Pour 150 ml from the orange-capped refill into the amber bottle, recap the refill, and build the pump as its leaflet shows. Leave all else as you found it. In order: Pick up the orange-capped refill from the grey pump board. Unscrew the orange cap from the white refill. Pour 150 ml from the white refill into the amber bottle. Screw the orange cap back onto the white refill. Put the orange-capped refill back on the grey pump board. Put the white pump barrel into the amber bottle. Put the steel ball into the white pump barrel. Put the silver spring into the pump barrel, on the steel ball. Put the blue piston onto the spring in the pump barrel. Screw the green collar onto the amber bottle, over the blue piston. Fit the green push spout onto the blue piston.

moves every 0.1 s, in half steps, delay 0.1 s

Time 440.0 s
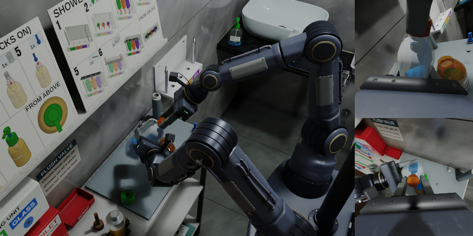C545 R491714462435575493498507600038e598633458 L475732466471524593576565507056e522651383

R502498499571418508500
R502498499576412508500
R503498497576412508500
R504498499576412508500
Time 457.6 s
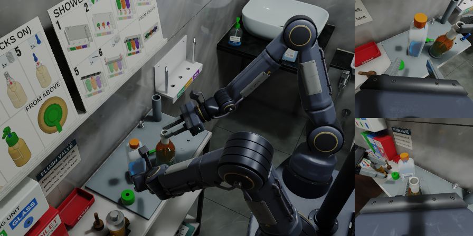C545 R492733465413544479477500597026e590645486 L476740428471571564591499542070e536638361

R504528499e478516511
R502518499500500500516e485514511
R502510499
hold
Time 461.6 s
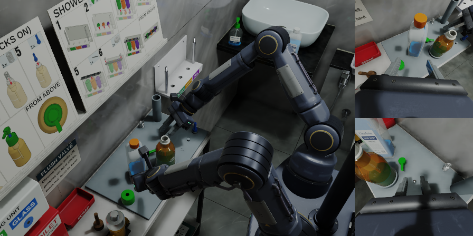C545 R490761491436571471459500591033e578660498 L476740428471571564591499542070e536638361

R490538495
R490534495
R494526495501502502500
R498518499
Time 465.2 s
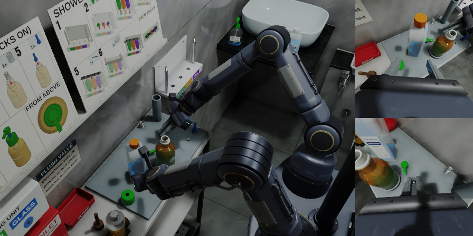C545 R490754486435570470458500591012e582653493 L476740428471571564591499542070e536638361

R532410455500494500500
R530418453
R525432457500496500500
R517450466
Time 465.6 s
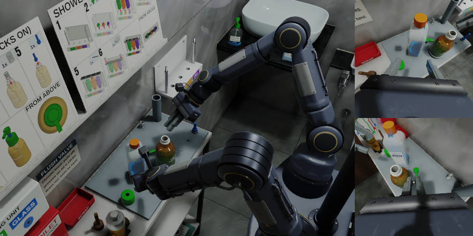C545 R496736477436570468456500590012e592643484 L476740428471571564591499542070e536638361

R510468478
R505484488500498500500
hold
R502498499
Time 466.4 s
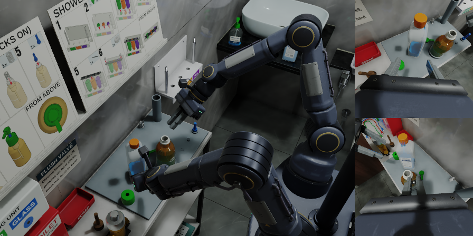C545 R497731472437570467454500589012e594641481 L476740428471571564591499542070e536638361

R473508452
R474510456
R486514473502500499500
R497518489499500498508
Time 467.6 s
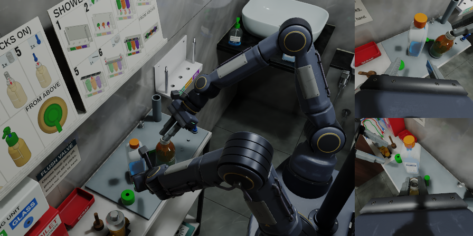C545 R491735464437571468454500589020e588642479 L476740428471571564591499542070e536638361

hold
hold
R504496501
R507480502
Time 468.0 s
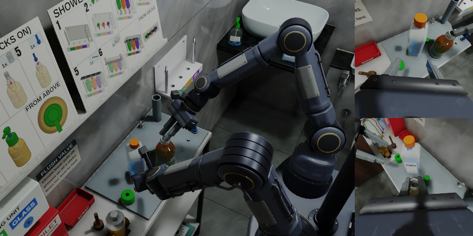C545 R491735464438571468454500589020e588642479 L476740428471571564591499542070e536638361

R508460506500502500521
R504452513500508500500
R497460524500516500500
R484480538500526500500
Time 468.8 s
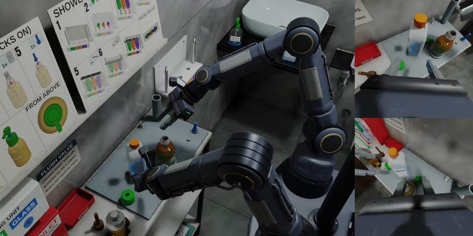C545 R487728476431571486481500598041e588640472 L476740428471571564591499542070e536638361

R474534554500540500500
R473540556500540500500
R473542554500542500500
R473548556502542499500
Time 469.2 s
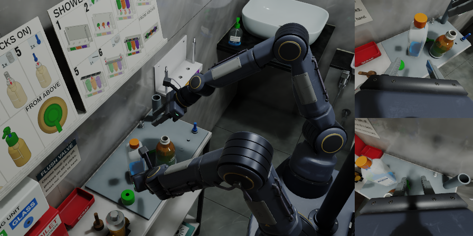C545 R481736487430571506509500600041e578644467 L476740428471571564591499542070e536638361

R473550556502542499500
R474554558500542500500
R474556560501542502500
R474554560501540502500
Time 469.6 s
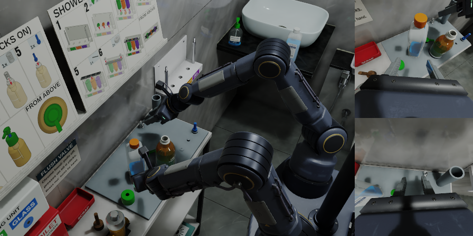C545 R474748501436571529542500591041e563654456 L476740428471571564591499542070e536638361

R474548554500536500500
R481536539502526499500
R487522525502518499500
R496510516
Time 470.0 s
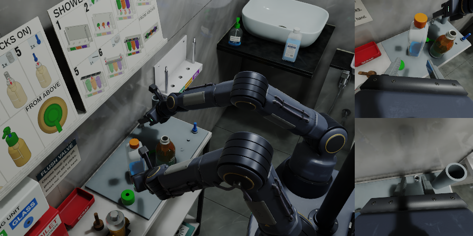C545 R470756509443571541558500582041e551669441 L476740428471571564591499542070e536638361

hold
hold
hold
hold
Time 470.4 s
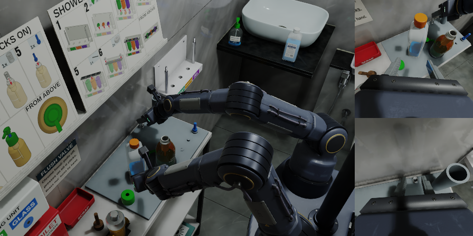C545 R469757510444571542560500580041e550671441 L476740428471571564591499542070e536638361

R498512507501506502500
R493528512501510502500
R490536516501510502500
R492534515500508500500
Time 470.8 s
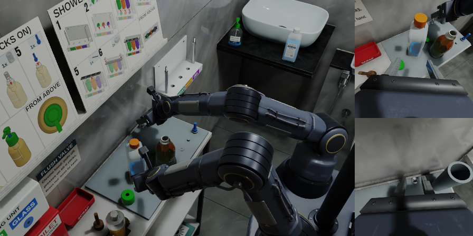C545 R468760511445571545563500578041e547677439 L476740428471571564591499542070e536638361

R495526510500506500500
R499520504
hold
hold
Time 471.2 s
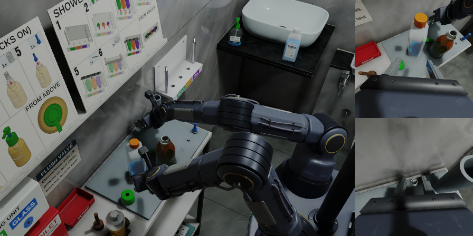C545 R467766513447571547566500575041e544682438 L476740428471571564591499542070e536638361

hold
R502498499500500500497
hold
hold
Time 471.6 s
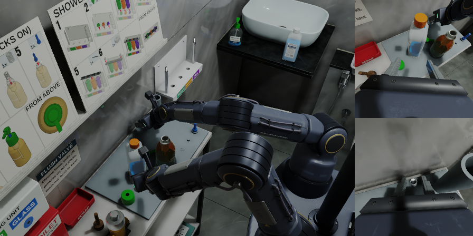C545 R467766513447571547566500575041e544682438 L476740428471571564591499542070e536638361

R502498501
R502498501501500502497
hold
R502500501500500500497
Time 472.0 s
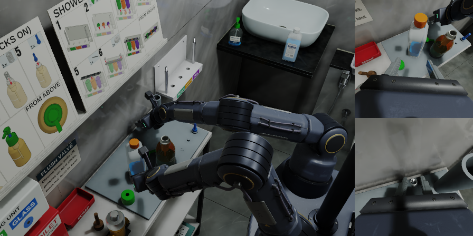C545 R467766513446570547566500575035e545682439 L476740428471571564591499542070e536638361

hold
R502500499500500500497
hold
R504498499500500500497
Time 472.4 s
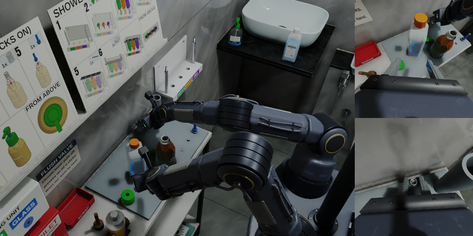C545 R467766513446570547566500575029e544682438 L476740428471571564591499542070e536638361

hold
R502498501500500500497
R502498501
R502498501500500500497
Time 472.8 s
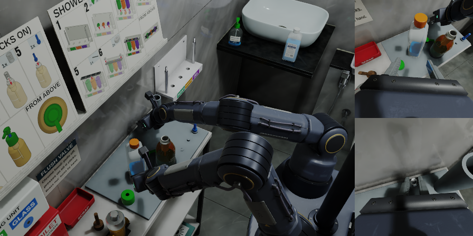C545 R467766513447570547566500575023e544682438 L476740428471571564591499542070e536638361

hold
R502498499500500500497
hold
hold
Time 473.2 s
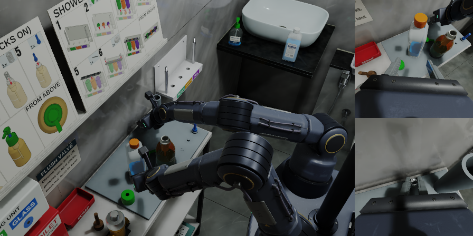C545 R467766513447571547566500575019e544682438 L476740428471571564591499542070e536638361

R502498501
hold
hold
hold
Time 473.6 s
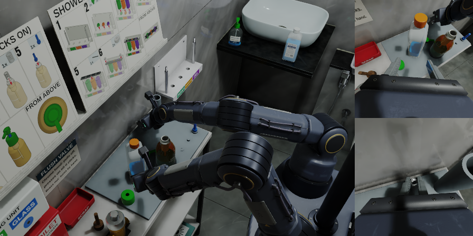C545 R467766513447571547566500575019e544682438 L476740428471571564591499542070e536638361

hold
R502498501
hold
hold
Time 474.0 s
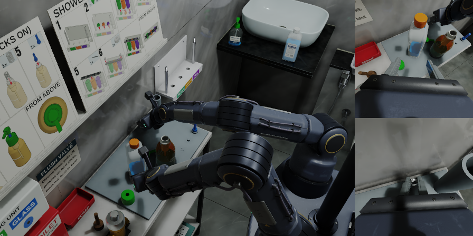C545 R467766513447571547566500575019e544682438 L476740428471571564591499542070e536638361

R502478501
R504458499501498502500
R510446491501492502500
R516450483498484501500
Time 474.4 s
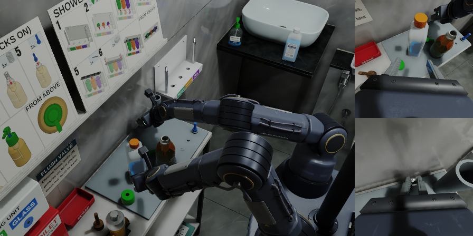C545 R467761513446570547565500576019e547677438 L476740428471571564591499542070e536638361

R523454472498474501500
R531462464500468500500
R535464456500462500500
R536464454500460500500
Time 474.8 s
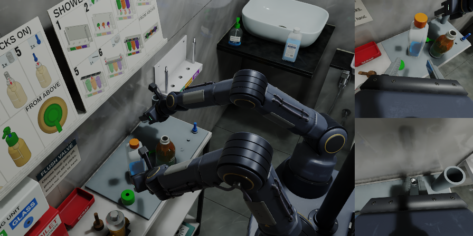C545 R472752507438570535550500587019e559657456 L476740428471571564591499542070e536638361

R535462456500460500500
R535464456500460500500
R534464454500460500500
R536464454500460500500
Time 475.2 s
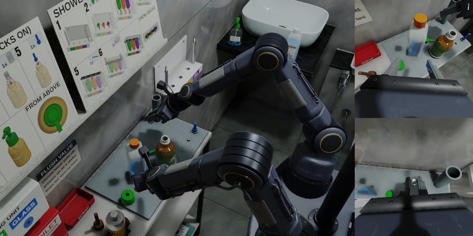C545 R478745498431570517524500597019e575648475 L476740428471571564591499542070e536638361

R538466453499460498500
R538468453498462499500
R539466455498462501500
R539466455500462500500
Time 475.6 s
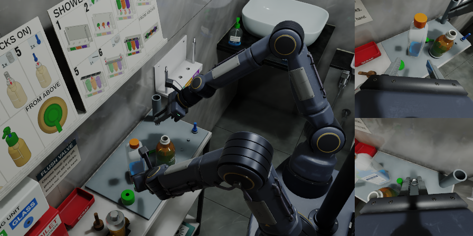C545 R486738488429570497496500600019e587644481 L476740428471571564591499542070e536638361

R539466455500460500500
R536466454500462500500
R537466457500464500500
R534470460500468500500
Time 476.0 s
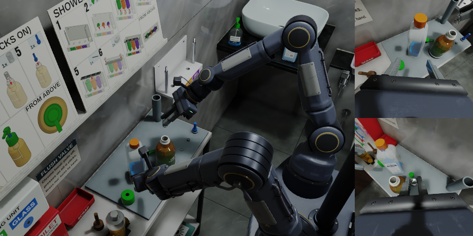C545 R493731479432570479470500595019e595641482 L476740428471571564591499542070e536638361

R527478471498474501500
R517486480498482499500
R508492491
hold
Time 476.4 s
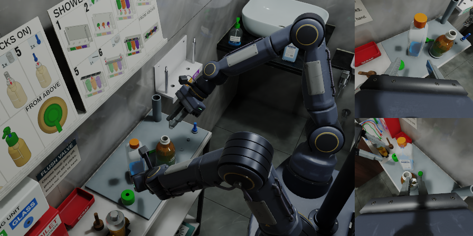C545 R497727474437570467455501589019e598640483 L476740428471571564591499542070e536638361

hold
hold
hold
hold
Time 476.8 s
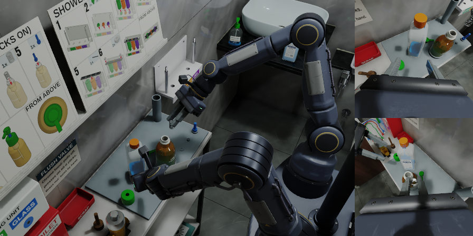C545 R498727474437570467454501589019e598640483 L476740428471571564591499542070e536638361

hold
R501498498
hold
hold
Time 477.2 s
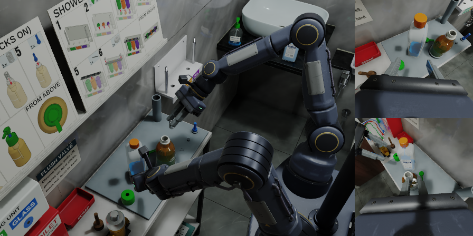C545 R497727473437570467454501589019e598640482 L476740428471571564591499542070e536638361

hold
R493502485502500501500
R484504469
R476504455
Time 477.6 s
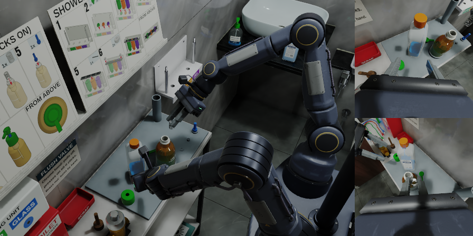C545 R496727472437570468454500589019e596640482 L476740428471571564591499542070e536638361

R474504456
R482510468
R493516483500498500500
R498516494
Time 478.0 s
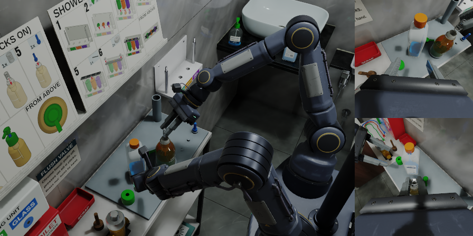C545 R492730464437571468454500589019e591641480 L476740428471571564591499542070e536638361

R501514498
hold
hold
R502498499
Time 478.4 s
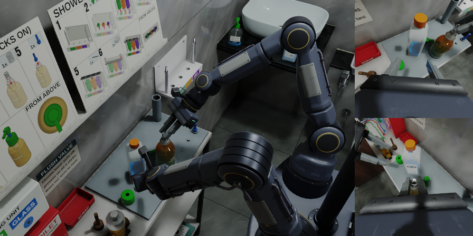C545 R491732464437571467454500589019e590642481 L476740428471571564591499542070e536638361

hold
R502500499
R502506499
R502512499
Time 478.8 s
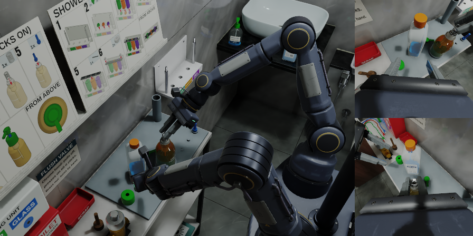C545 R491732464437571467454500589019e590642481 L476740428471571564591499542070e536638361

R502514499
R502512499500500500508
hold
hold
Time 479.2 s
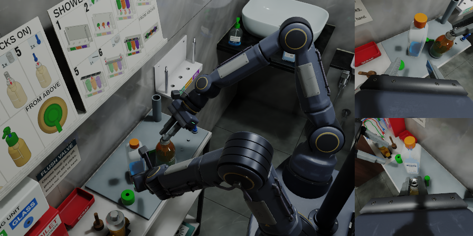C545 R491735464437571467454500589019e589643482 L476740428471571564591499542070e536638361

hold
hold
hold
hold
